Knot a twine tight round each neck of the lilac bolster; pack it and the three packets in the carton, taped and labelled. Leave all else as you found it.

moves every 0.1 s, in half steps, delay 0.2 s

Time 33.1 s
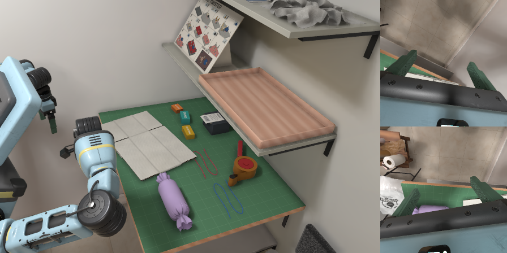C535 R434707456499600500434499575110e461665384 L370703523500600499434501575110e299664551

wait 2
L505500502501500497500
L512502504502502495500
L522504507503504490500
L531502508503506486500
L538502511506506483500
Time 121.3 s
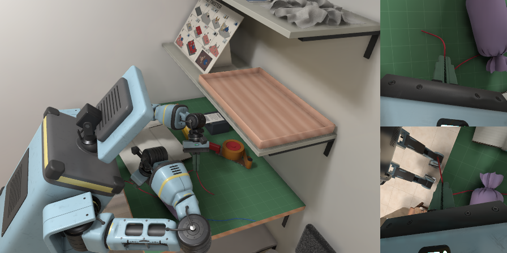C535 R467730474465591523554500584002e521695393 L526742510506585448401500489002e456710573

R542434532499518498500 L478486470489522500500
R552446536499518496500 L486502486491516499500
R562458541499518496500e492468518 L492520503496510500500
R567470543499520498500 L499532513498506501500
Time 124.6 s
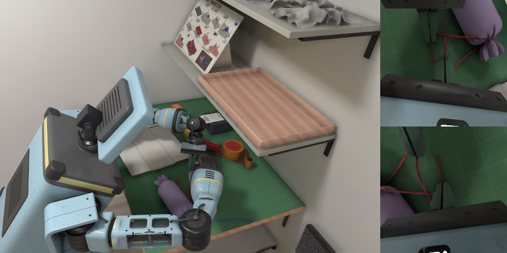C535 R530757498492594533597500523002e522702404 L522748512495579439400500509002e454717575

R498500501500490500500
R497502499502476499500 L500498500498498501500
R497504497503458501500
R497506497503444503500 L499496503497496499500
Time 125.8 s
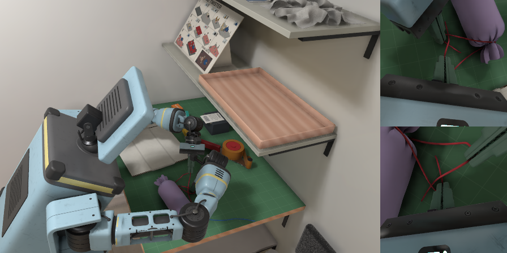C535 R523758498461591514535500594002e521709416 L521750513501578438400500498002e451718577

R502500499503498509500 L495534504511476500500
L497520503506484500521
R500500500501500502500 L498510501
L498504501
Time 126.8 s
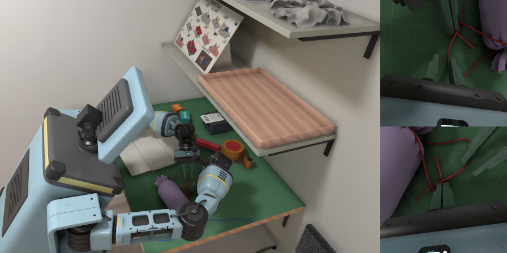C535 R522758498452587513526500596002e521712419 L520758514513584447403500476023e446719582

R500498500502500510500 L488458502505484502500
R500498500504500518500 L477444500506470504500
R500500500506500523500 L463446497508454505500
R500498500508500527500 L455454493508444505500e474448522
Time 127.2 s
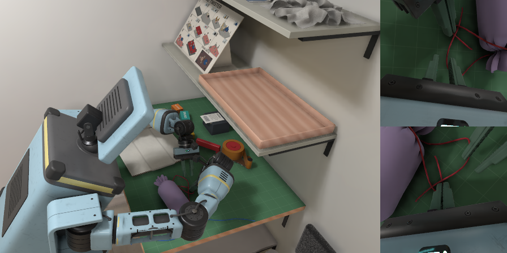C535 R522758498449585514526500596002e520713419 L519753515515585449404500471023e445716583

R501498497509500529500 L456460491507442506500
R502498499508500527500 L460464491506446504500
R500500500505500519500 L472476493506462504500
R500500500504500511500 L482486498503476503500
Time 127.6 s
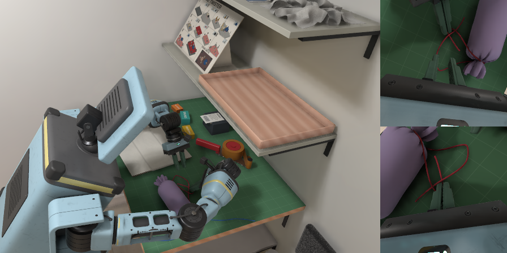C535 R522757498433572518526500596002e519718422 L510742514529588463423500437023e440706588

L493494498501488502500
hold
L500500500
hold
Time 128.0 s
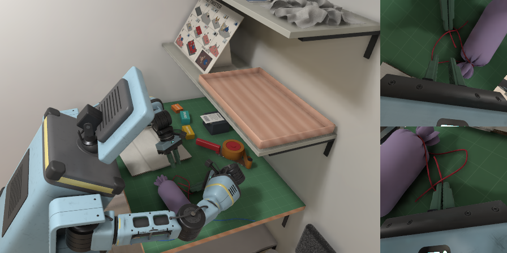C535 R523757498426565520526500596002e518720424 L506739513535590473438501422023e439702588

hold
L504506492501494502496
L506512483502486506500
L512522468506474511500
L518532457507462514500
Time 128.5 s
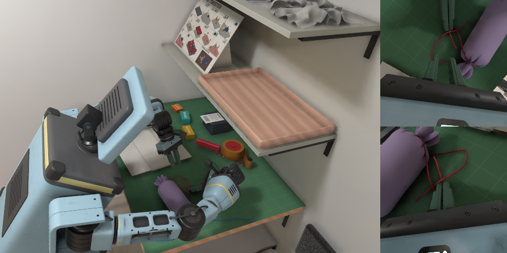C535 R522757498427565520526500597002e518720424 L506739512534590473439500421023e440702587

R500500500 L522540456507462514500
L520542463506470511500
L515542477504482505500
L511538490e512510487
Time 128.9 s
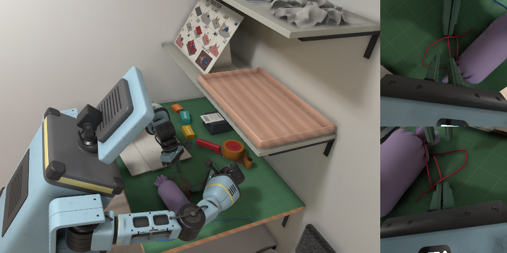C535 R523757498427565520526500597002e518720424 L510746504530594486460499409019e452701577

L508528497500500500500
L506516498500502500496
L502508499
L500502500500500500496
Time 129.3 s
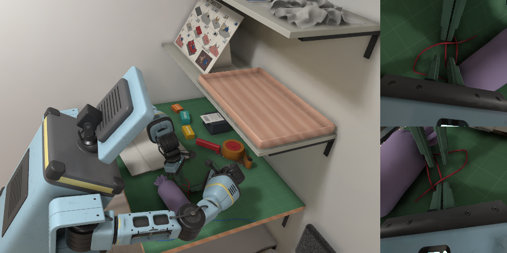C535 R522757498427565520526500596002e518720424 L512753501529595490467500406019e456703573

L500500500
L500500500500500500497
hold
L500500500500500500497
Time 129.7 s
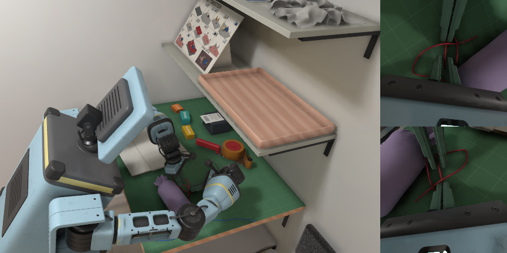C535 R522757498427565520526500596002e518720424 L513755501529595490467500406011e457704572

hold
hold
hold
hold
L500500500500500500506
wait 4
R500500500500500500513
hold
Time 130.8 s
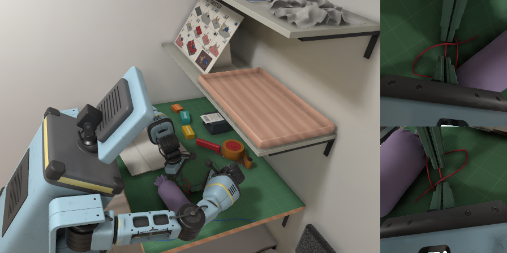C535 R522757498427565520526500596002e518720424 L513755501529595490467500406002e457704572

hold
hold
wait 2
R504494500499500496500
R513482500497500492500
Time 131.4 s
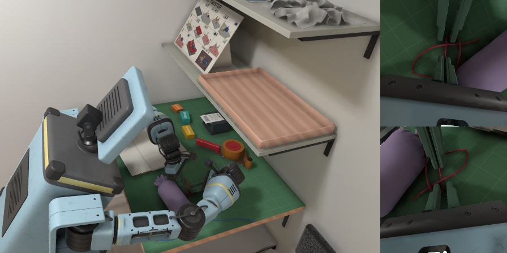C535 R522757498427565520526500596015e518720424 L513755501529595490467500406002e457704572

R521472488491510482507 L500498500496502500500
R531464469485526471500 L501498504487508499500
R535468451481542466500e522448398 L502498506480512499500
R530484442480556469500 L503498508477514500500
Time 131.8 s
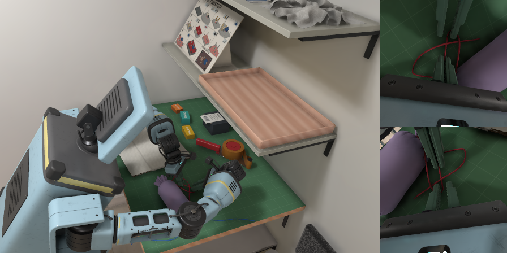C535 R525754497432570520529501596015e519716422 L513755501529595489466499406002e456704573

R521496437480564473500 L503498508477514500500
R519498435480566475500 L503498508475514501500
R516498441483558477500 L502498506477514500500
R512498457487542483500 L502498506483510500500
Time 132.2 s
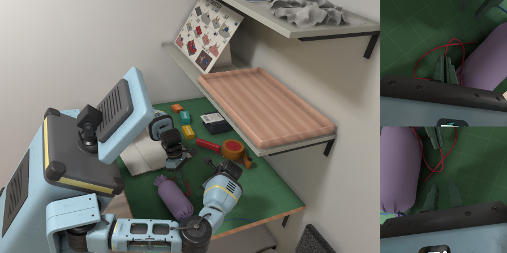C535 R531750485460587529564503577022e523707398 L513754502527592471457484411002e450709579

R506500476492526490500 L501500504491506499500
R503500490 L503500501496502500500
R501500497
L500500500500500500500
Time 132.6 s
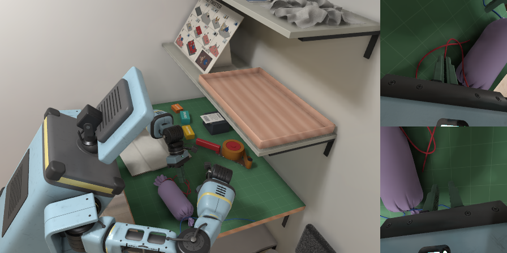C535 R534750476482594530586500551022e521702385 L514754503525587457450473417002e446714582

hold
R497500503498502501496
R491504505494508500500
R485508510487514499500
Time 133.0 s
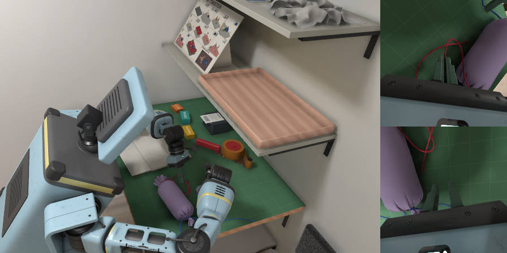C535 R534750475483594530586500550022e521702385 L514754503525586456450473418002e446714582

R473512519478524498500
R464514524471534496500
R457518529468538495500
R458518526470536494500
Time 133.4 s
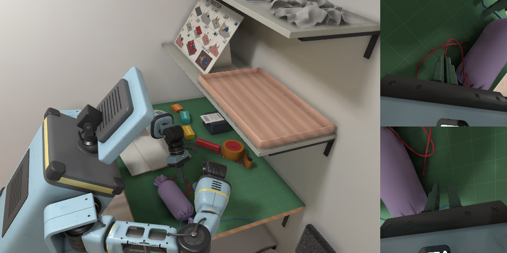C535 R531751477486597522591504540018e521700390 L514754503525586456450473418002e446714582

R463514522477528496500
R470510516485518499500
R474508510494508500500e498494524
R479508506e498492507
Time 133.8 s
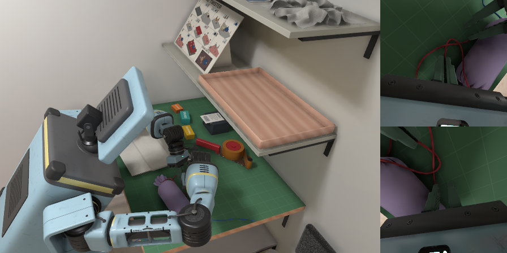C535 R522755483493600503599506515018e522695404 L514754503525586456450473418002e446714582

R486506503e500498504
R492504501
hold
hold
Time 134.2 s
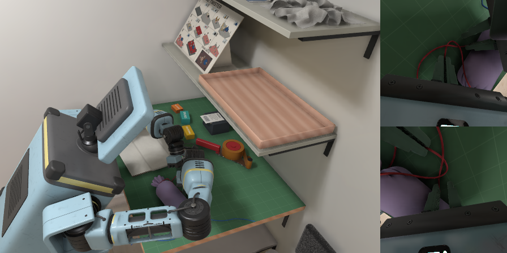C535 R517756484493600501599506511017e521694407 L514754503525586456450473418002e446714582

hold
hold
R498500501500506500500
R496500501500516500500
R492500501499530498500
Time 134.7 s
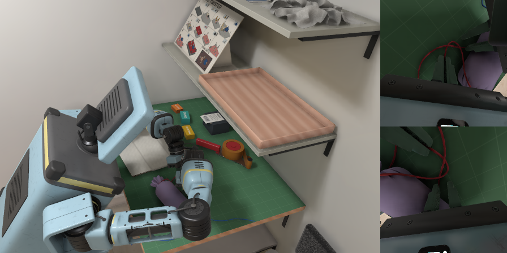C535 R517757484493600501599507511017e521694407 L514754503525586456450473418002e446714582

R489502500499542498500
R489502500499546498500
R490502502499544498500
R492500503499534498500
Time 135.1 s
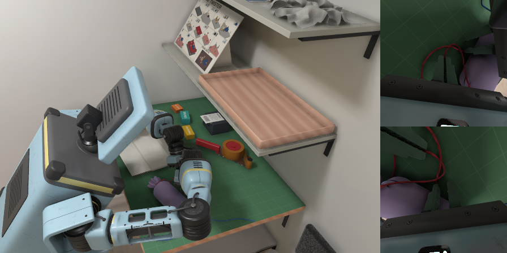C535 R515757485494600502599506490017e521694407 L514754503525586456450473418002e446714582

R494500502499522498500
R497500499500510500500
hold
R500500500
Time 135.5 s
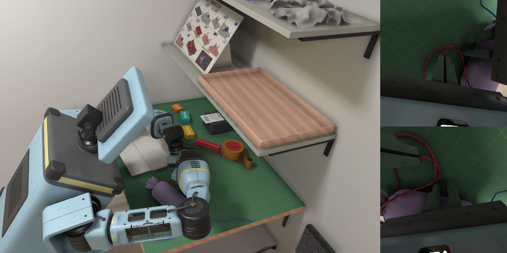C535 R513757485496600502593505465017e521693407 L514754503525586456450473418002e446714582

hold
hold
R504494500 L497500503
R507490502 L496500508
R508488504 L492500514500490500500
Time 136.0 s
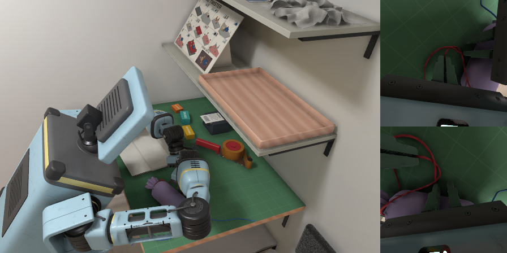C535 R513757485496600502593505464017e521693407 L514754503525586456450473418002e446714582

R507488506500498500500 L487500518500480500500
R506490511501496497500 L484500521500472500500
R505494513503496497500 L483500523500468500500
R504496511501496497500 L483500523500468500500
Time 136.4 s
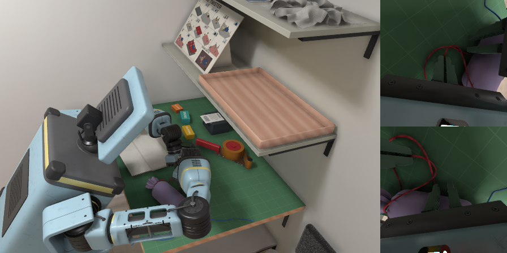C535 R515755486495600503593505464018e521692407 L512754506528586458456473414002e443714585

R502496510502496499500 L484500521500470500500e480492514
R501496508502496499500 L488500515500478500500e486490509
R502498506 L493500509500486500500
hold
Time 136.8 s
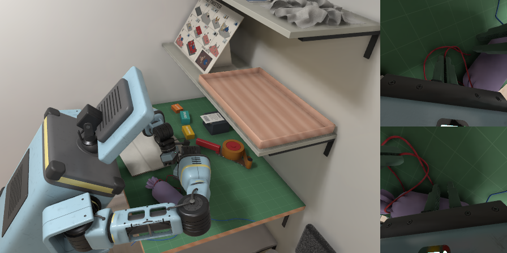C535 R516753488497600504594504467018e521692409 L508754511537586466478473406002e438712589

L498500501500498500500
L500500500
hold
hold
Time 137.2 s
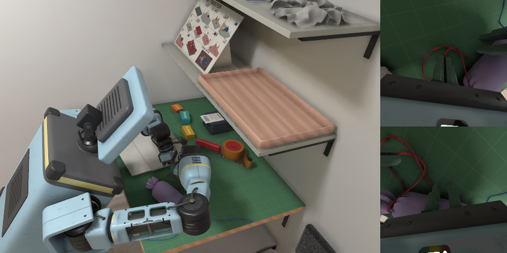C535 R516753489497600504595504468018e521692410 L507754512539586469484473405002e437712589

R494502502500496500500
R489504504499492498500
R480506510499486498500
R473508514499482496500e497496520
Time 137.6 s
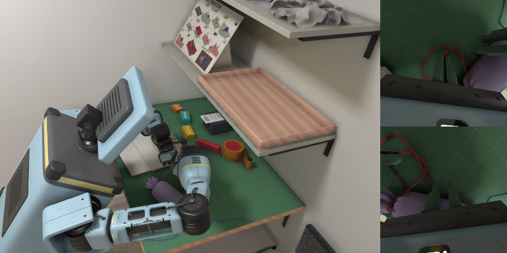C535 R515753489497600504595504470018e521692410 L507754512539586469484473405002e437712589

R471510515499484496500e496494523
R476510511499490498500
R486510507
R493506505
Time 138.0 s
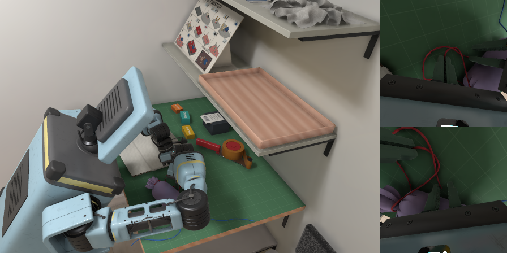C535 R510755492499600503598501481018e520691414 L507754512539586469484473405002e437712589

R496504501
hold
hold
R500504500
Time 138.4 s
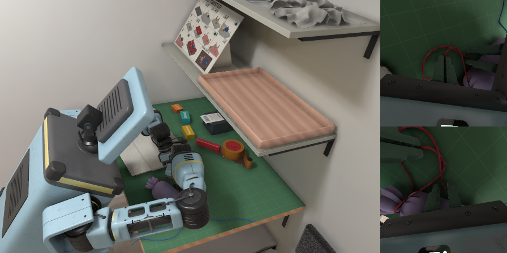C535 R508756493499600503598501482018e520692415 L507754512539586469484473405002e437712589

R500508500
R500514500
R500518500
R500516500
R500512500
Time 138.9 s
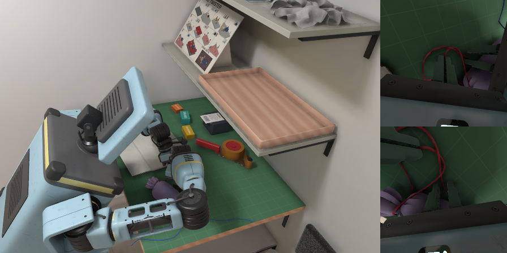C535 R508758492499600503598501482018e520693415 L507754512539586469484473405002e437712589

hold
hold
R500500500500500500482
hold
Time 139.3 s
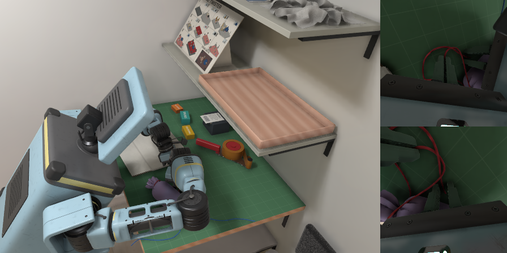C535 R508761492499600503598501482018e520694415 L507754512539586469484473405002e437712589

hold
hold
hold
hold
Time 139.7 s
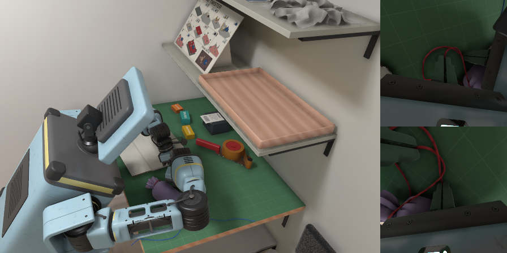C535 R508761493499600503598501482001e520694416 L507754512539586469484473405002e437712589

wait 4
R501490497502492499500 L502496499500506496490
R502480493504480500500 L506492498505516490500
R501464487509466501500 L511486496508530482500
R502452482513454501500 L516482496510540475500
R501442478516446503500 L518480498511544472500e489496506
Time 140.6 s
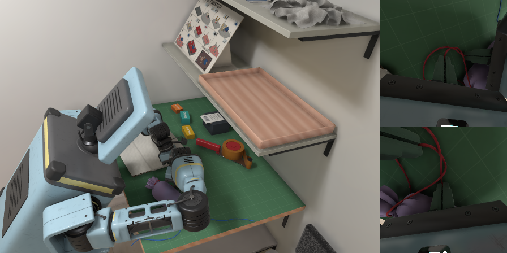C535 R508759492499600505599502489001e521693414 L508753512541585468478475406002e437712590

R495438476518442504500 L521478499513544472500e493490505
R480434475518440504500 L526476501512536474500
R463432475517442506500 L527478505510524481500
R444430476518446508500 L531478508507508491500
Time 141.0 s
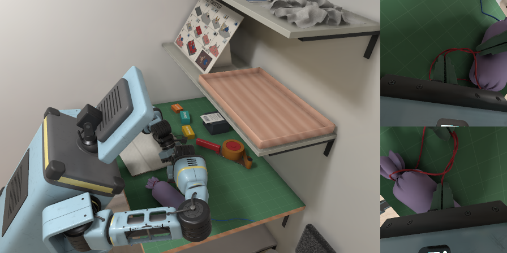C535 R508746487494599516596502527001e521691402 L512748511546580461445490417002e435711590

R427438476515450512500e496490472 L532482512504494499500
R411462478513454512500 L536482510503488503500
R402488483510458511500 L538482511504484505500
R398512484508462510500 L540486511504482505500
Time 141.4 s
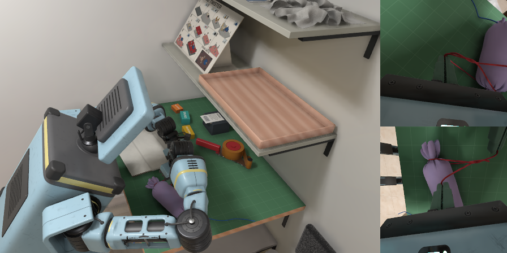C535 R496732482480595523577500564001e521690394 L519744513549578461438500421002e438709589

R399526486506466511500e506524517 L542486510503484503500
R399540486507470514500e506534517 L547492512503484503500
R405546484509470518500e506542515 L556498518503482503500
R408550481508470521500 L564502523503482501500
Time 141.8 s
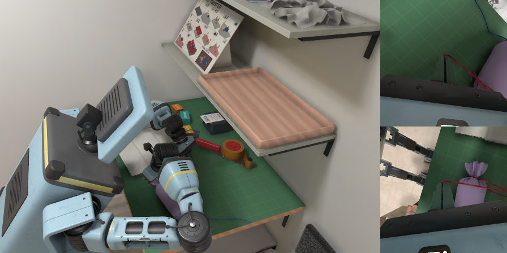C535 R475733478466592522555500584001e521694395 L527741515550581469448500415002e444706585

R409554480508472521500 L567504526500484500500
R414554481508474521500 L567510526500484500500
R421548482508474521500 L565508525499484498500
R439536486506480515500 L549506518501488497500
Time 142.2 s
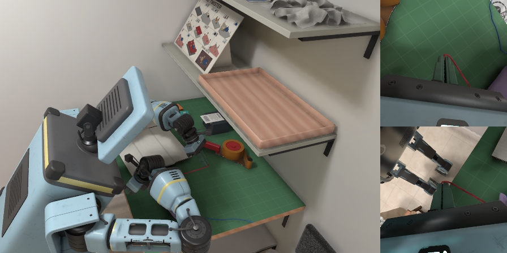C535 R454744474449584518535501594001e523705399 L540741520552582477459500409002e450705579

R460524491503488509500 L531502514501492497500
R481512494502494506500 L516500509
R492504496
L503498503
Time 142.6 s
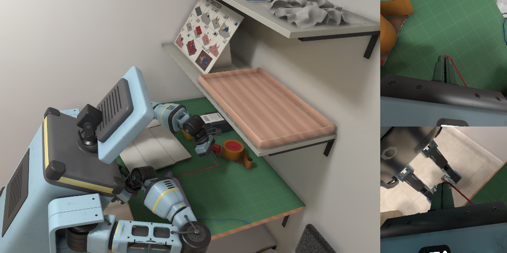C535 R441752471438577514521500598001e522717403 L551742524554582481467500406002e455706574

hold
hold
hold
L508498505
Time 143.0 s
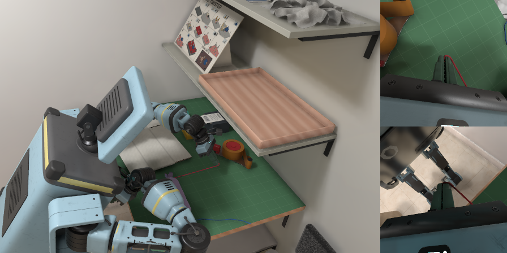C535 R440752471437577514520499598001e522717402 L551743524554582481467500406002e456706574

L515498507
L518498508
L517498511
hold
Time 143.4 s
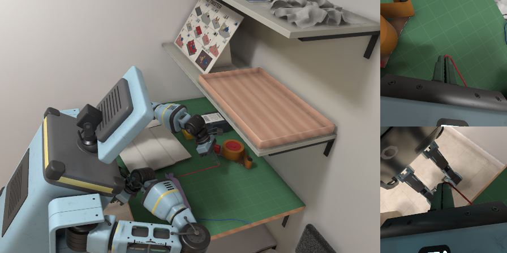C535 R440752471437577514520499598001e522717402 L552742524554582481467500406002e456706573

L508498505
R494500496498498501500 L508498505501496497500
L507498506
hold
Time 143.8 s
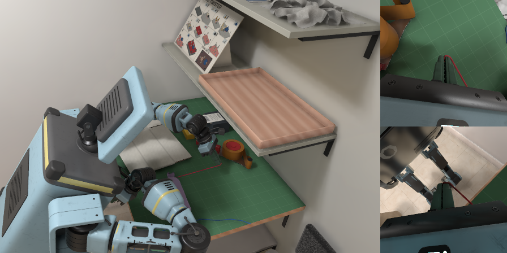C535 R441752471437577514521499598001e522717402 L554743525553582481467500406002e457706572

hold
hold
hold
hold
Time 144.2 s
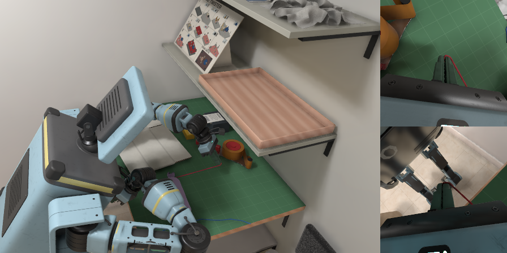C535 R441752471437577514521499598001e522717402 L554743525553583481467500406002e457706572

hold
L505498492
L504498475e507490491
Re501494504 L500498449
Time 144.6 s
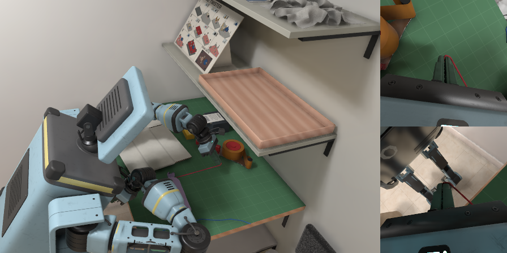C535 R441752471437577514521499598001e522717402 L554743525553582481467500405002e457706572

R497502497 L496498425
R503502497 L491500405
R517502494499502498500 L487504402
R543502484497508492500 L484516410
